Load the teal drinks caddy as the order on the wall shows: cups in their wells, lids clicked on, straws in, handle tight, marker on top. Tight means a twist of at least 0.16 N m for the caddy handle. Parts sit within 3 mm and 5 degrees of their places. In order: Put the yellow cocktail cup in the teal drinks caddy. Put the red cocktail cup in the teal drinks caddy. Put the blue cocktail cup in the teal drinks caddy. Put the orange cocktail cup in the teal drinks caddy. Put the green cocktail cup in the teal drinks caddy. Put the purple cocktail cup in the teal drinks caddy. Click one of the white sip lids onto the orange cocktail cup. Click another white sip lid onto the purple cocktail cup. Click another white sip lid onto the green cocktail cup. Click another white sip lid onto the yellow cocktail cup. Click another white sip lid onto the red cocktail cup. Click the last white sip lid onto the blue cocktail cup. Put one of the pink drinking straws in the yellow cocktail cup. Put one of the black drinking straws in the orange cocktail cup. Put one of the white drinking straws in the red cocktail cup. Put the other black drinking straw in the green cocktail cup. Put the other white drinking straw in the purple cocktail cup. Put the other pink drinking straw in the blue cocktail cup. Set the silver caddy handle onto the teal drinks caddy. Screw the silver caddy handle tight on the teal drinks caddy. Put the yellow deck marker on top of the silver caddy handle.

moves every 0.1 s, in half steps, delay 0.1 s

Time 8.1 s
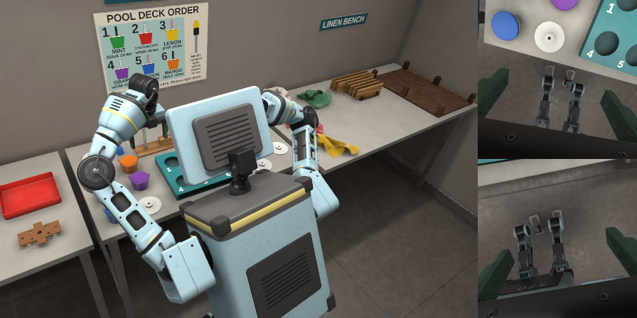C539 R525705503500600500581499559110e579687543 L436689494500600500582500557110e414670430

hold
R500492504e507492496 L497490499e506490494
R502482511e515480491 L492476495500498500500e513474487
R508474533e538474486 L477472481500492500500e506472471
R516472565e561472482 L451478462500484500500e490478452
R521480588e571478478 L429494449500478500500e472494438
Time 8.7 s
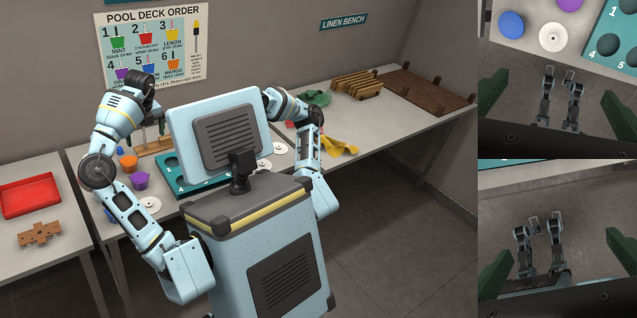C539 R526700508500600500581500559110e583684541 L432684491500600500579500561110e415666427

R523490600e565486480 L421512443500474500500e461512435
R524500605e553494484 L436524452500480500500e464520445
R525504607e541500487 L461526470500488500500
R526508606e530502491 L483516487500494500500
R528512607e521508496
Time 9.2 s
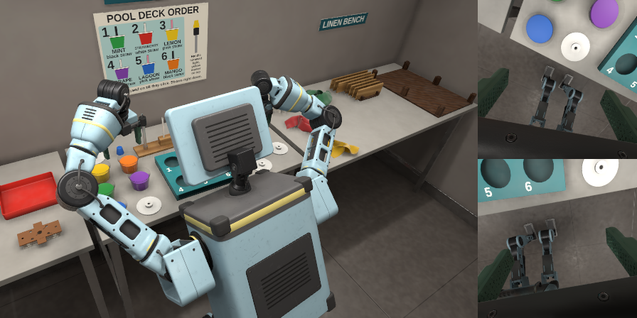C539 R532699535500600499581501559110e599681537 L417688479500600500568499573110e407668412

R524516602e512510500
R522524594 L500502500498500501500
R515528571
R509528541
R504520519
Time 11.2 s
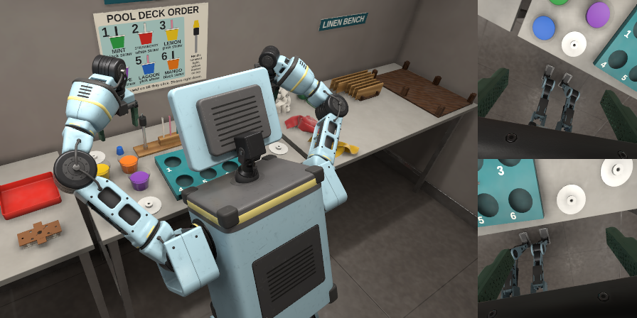C539 R538684560499600501581500559110e602668536 L417667478499600501568500574110e409652411

R498462501e499460494 L500462500e508458498
R498468501e499464494 L499470503e506464499
R498484501497500499500e501468495 L498484504499500498500e504470500
R498500504 L496498505e500484500
L498506504497500499500
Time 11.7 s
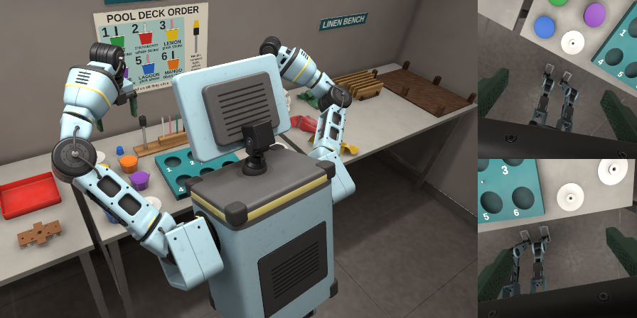C539 R538677560499600500581500559110e602658534 L417659479500600501568500574110e411641411

hold
hold
hold
hold
B502497498
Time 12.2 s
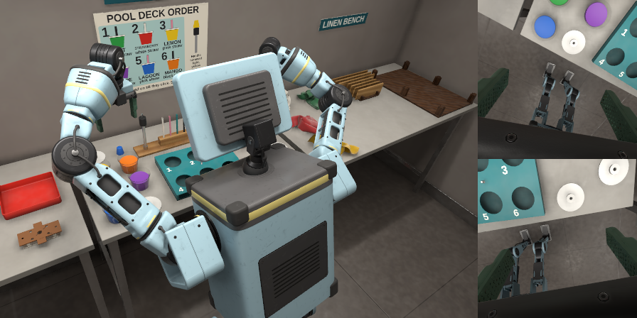C539 R538678560500600500581500559110e602657534 L416660479500600500568500574110e411641411

B506492495
B510487492
B514482489
B517477486
B520473483
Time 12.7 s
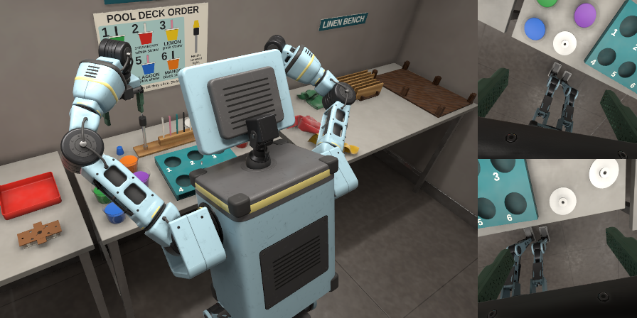C539 R544677567500600500583500556110e606657539 L421660490500600500570500572110e413641420

B522470481
B524467479
B526464478
B527463477
L501500502 B527463477
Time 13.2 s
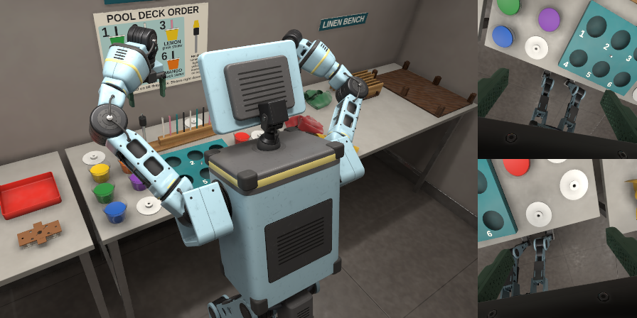C539 R563677587500600500587500550110e623657553 L434660519500600500575500566110e421641449

B526464478
B526465478
B524467479
B522469481
B520473484
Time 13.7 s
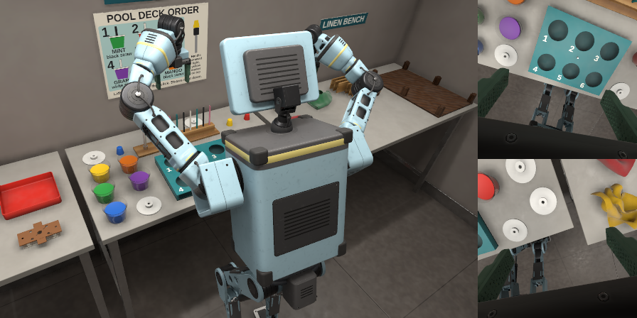C539 R586678607499600500590500543110e642657568 L452660550500600500580500560110e432641481

B517477486
B513482489
B509487492
B506493495
hold
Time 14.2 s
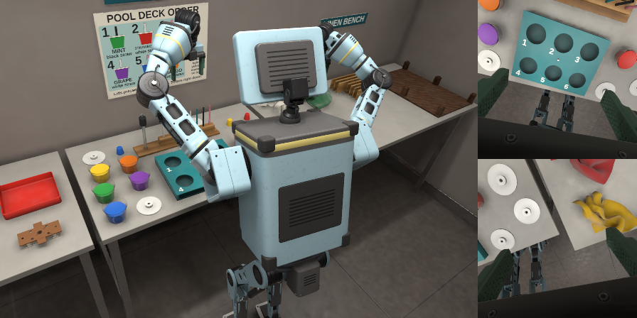C539 R599678616499600500592501539110e654657576 L462660565500600500583501556110e441641500

hold
hold
hold
hold
hold
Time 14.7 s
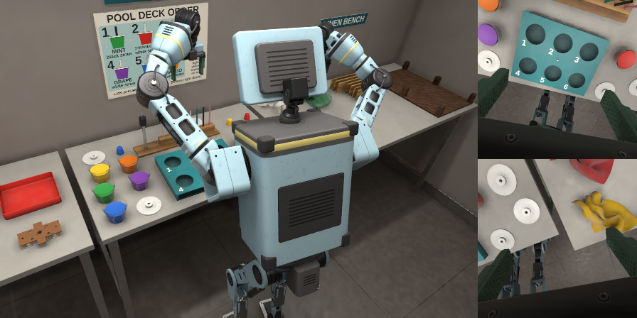C539 R598677616500600500592500538110e655657576 L462660565500600500583500556110e441641501

hold
hold
L493494497500498500500
L483492491500496500500e497492488
L462508483500490500500e483500475
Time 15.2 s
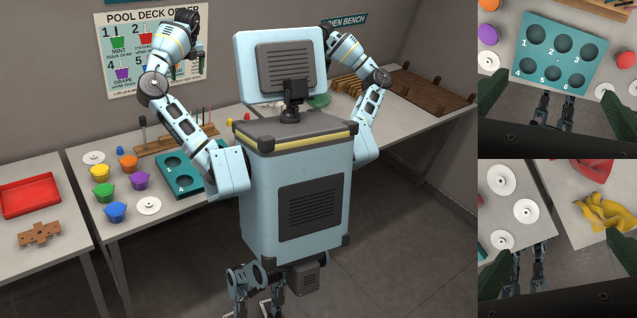C539 R599677616500600500592500538110e655657576 L461660565500600500582500557110e441641501

L441532475500484500500e463518459
L425552468500480500500
L421562466500478500500
L424568467500478500500
L426568467500478500500
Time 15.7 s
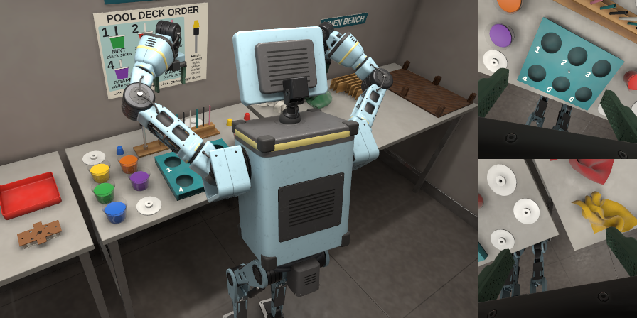C539 R598677616500600500592500538110e655657576 L443671558500600500572500570110e431647490

L426570467500478500500
L426572467500480500500
L425572468500480500500e474538453
L425572468500480500500e478536452
L426572467500480500500
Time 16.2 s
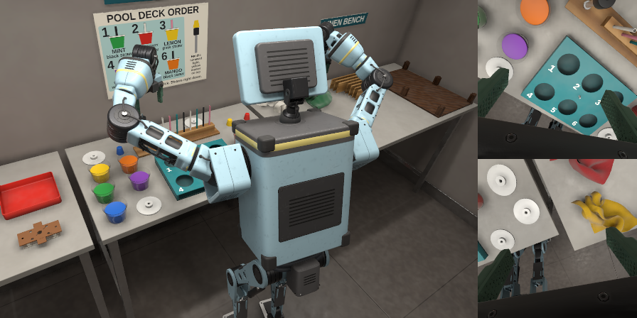C539 R599677616500600500592500538110e655657576 L423691549500600500556500583110e422659477

L426574467500478500500
L426570467501478502500
L425572468501480502500
L428572469500480500500
L426572467500480500500
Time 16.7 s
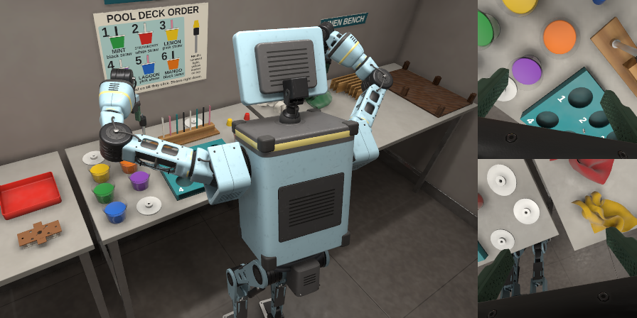C539 R599677616499600500592500538110e655657576 L403711540500600500539500592110e417670467

L426574467500480500500
L428574469500480500500e496518486
L429576471501480502500
L431574471501480502500
L437576470498482501500
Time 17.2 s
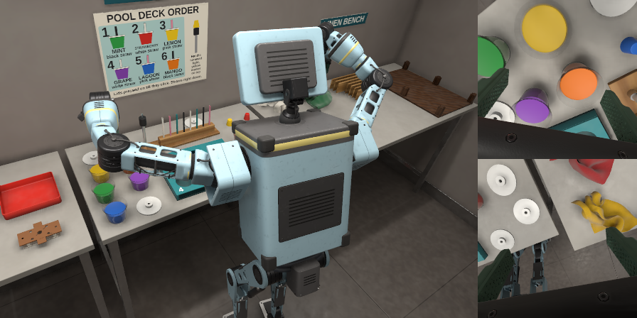C539 R599677616500600500592500538110e655658576 L383731532500600500520500598110e416676462

L445572475500484500500
L463556485501490502500
L481536493501496502500
L495518499
hold
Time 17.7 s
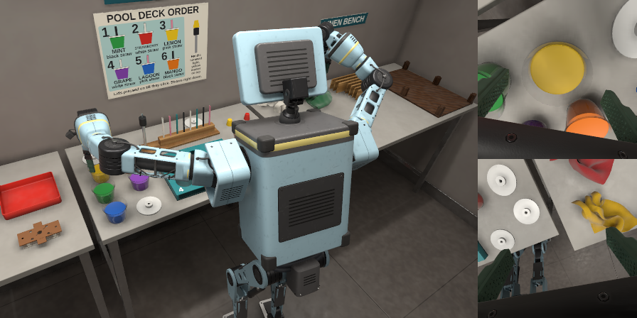C539 R599677616500600500592500538110e655657576 L373746527500600500510500599110e416682464

L500500500
hold
L500502500
L500518500
L499536498
L499540498
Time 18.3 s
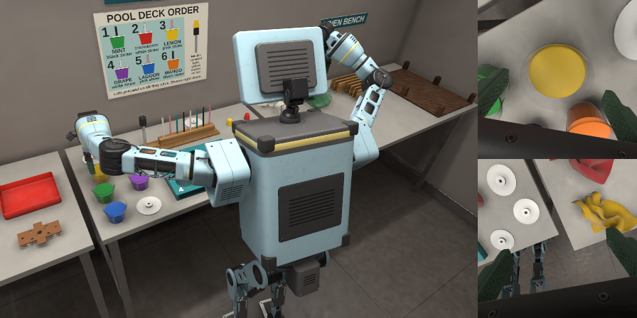C539 R599677616500600500592500538110e655657576 L373749527500600500510500599110e416682464

L500534500
L501520502
hold
L500500500
L500500500500500500470
hold
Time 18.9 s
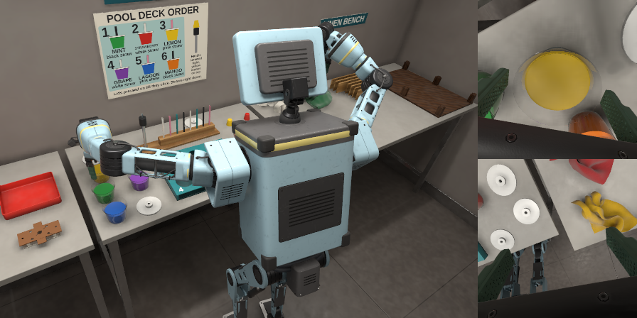C539 R599677616500600500592500538110e655657576 L373755527500600500510500599110e416685465

hold
hold
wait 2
L500498500
L500490500
L500476500
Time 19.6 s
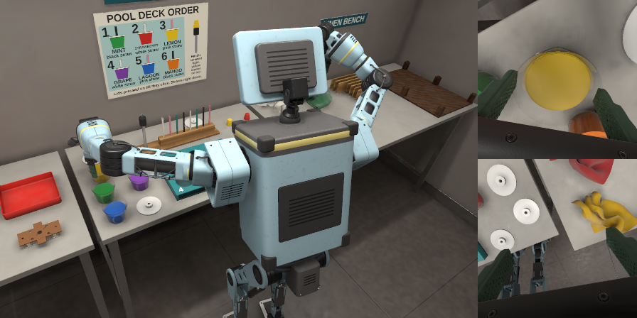C539 R599677616500600500592500538110e655657576 L373755527500600500510500599091e416685465

L504452502
L510432505e500474496
L525416511
L544412518
L563424527
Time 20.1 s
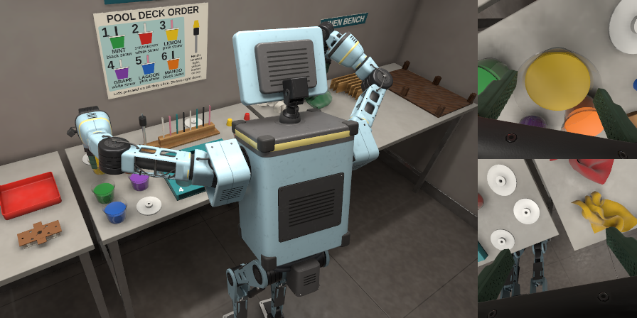C539 R598677616500600500592500538110e655657576 L375741528500600500511500599091e416680463

L580438536
L592460540
L600476542
L603490543e502486522
L603500543e503484528
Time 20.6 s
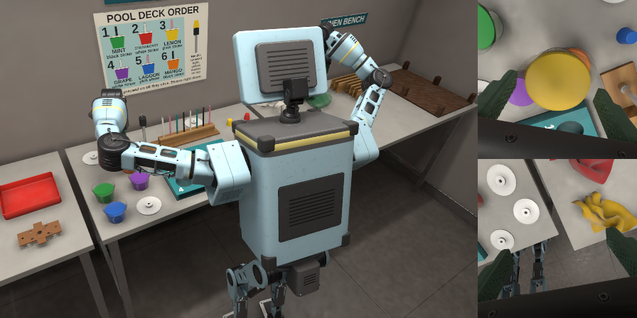C539 R599677616500600500592500538110e655657576 L397727537499600500511500599091e416676463

L600506542e504490533
L601510544e505490539
L603512543502502499500e507490547
L603510543e510486552
L600512542
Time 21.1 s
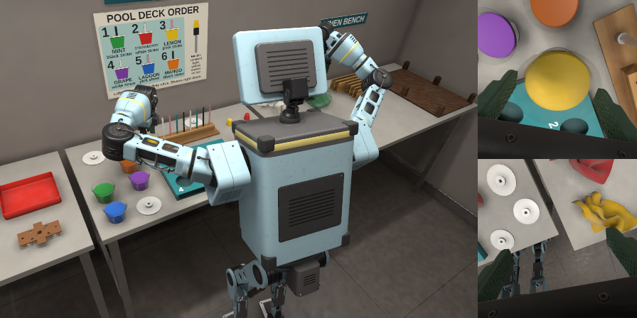C539 R599677616500600500592500538110e655657576 L425729549499600500511500599091e418672473

L600512542
L600510542
L602510541501502497500e527488572
L602510541e532486572
L600510542e537494576
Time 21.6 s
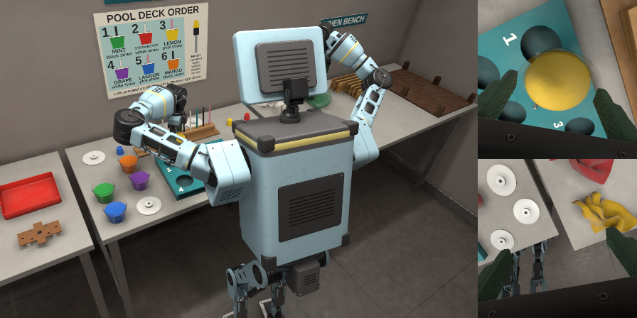C539 R599677616500600500592500538110e655657576 L452732561500600500512500599091e423670490

L600514542e542496577
L599516540e549496578
L600516542
L597520540
L581526533
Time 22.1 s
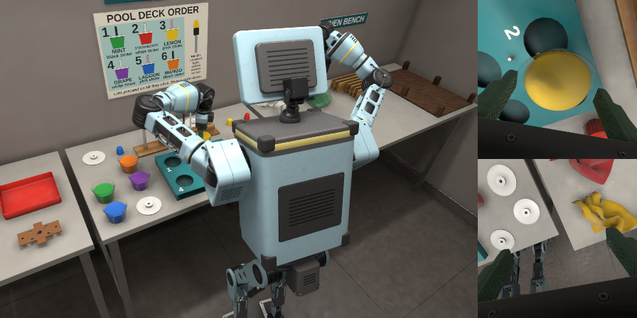C539 R599677616500600500592500538110e655657576 L480736573500600500512500599091e435668511

L566524528
L541522517
L519518507500502500500
L505510501
hold
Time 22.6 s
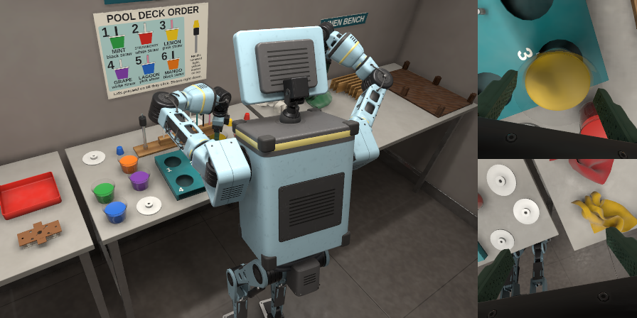C539 R599677616500600500592500538110e655657576 L495742579500600500512500599091e445672523

hold
hold
L497504502
L494512506
L493520504
L497526502
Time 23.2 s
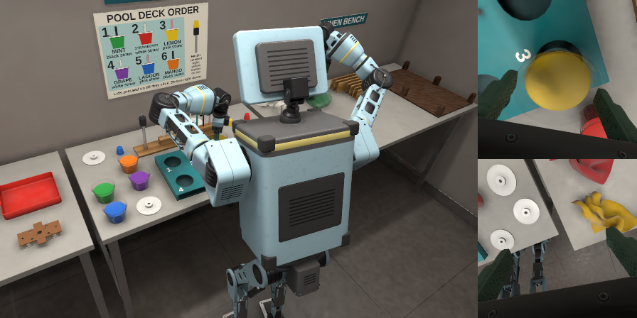C539 R599677616500600500592500538110e655657576 L494744579500600500513500599091e445673523

L498532501e503510505
L500536500
L502530499
L500518500
L500508500
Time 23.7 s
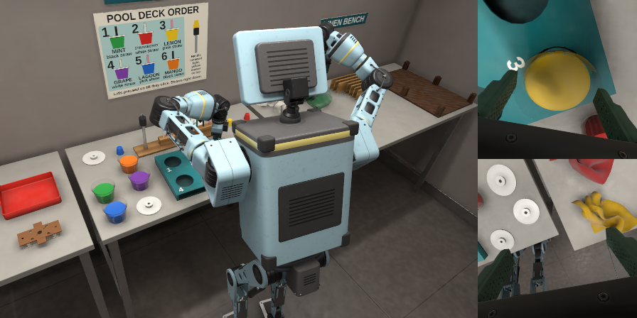C539 R599677616500600500592500538110e655657576 L494753580500600500513500599091e445677524

hold
hold
R504492495 L498504501500500500513
R512484488e510490489 L498502501
R531498470e537492473 L497490499
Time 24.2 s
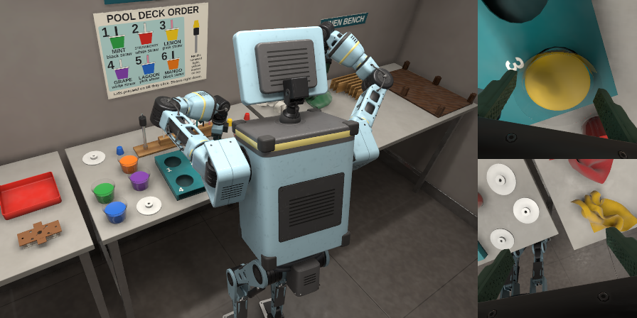C539 R599676615500600500592500539110e655657576 L494753580500600500513500599099e446677524

R548522452e563512462 L501472502
R562544439e578534455 L515452510
R565562437 L530446519
R565566437 L550454540500498500500
R562570439 L569476552500498500506
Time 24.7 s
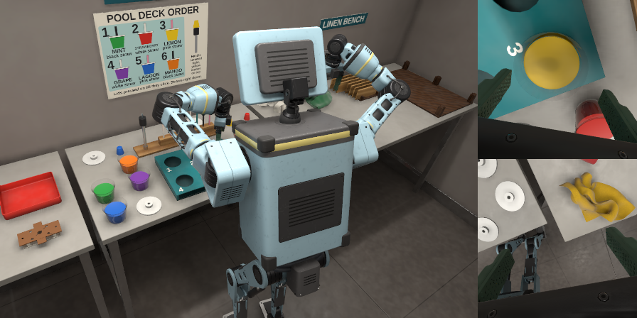C539 R614686601500600501592500538110e671663566 L498743583500600500512500599104e448673525

R556574445 L581496561500498500500
R548572452 L582506562
R531558467 L576514559500498500500
R516538483 L566518551
R504520495 L545522536
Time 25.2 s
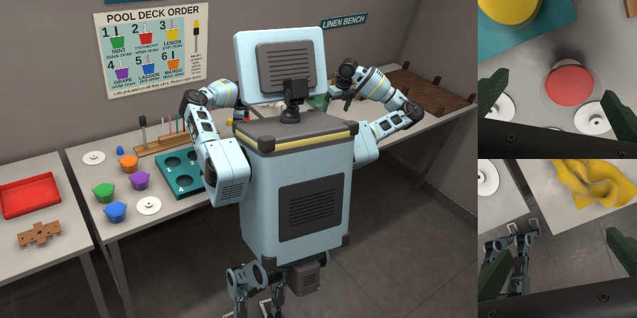C539 R626704589500600500592500538110e686678552 L519743599500600499510501599110e470676539

L525520522
L511512510
hold
hold
hold
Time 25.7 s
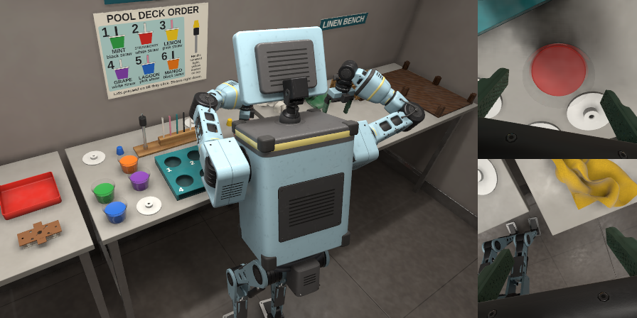C539 R626706589500600500592500538110e687679551 L524747603500600500510500599110e479680542

R500500500 L497518502
L497536502
L498540501e505516501
L501532502
L502520499
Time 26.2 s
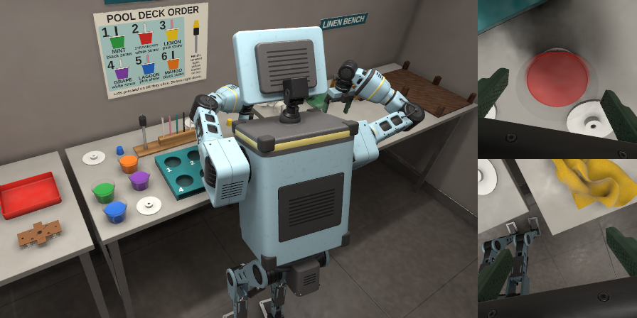C539 R626706589500600500592500538110e687679551 L524753604500600500510500599110e480683542

hold
hold
L498498501502500499470
hold
hold
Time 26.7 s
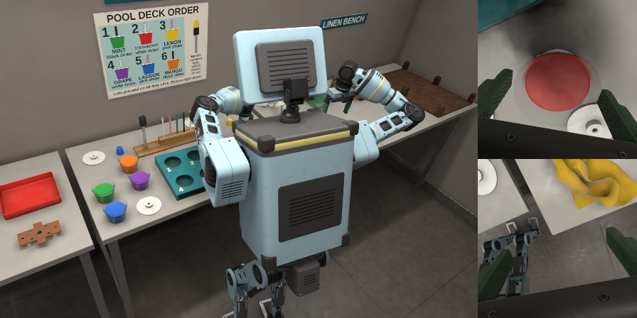C539 R626706589500600500592500538110e687679551 L524755603500600500510500599095e480684542

hold
hold
L502490499
L500478500
L497454499
L491436494
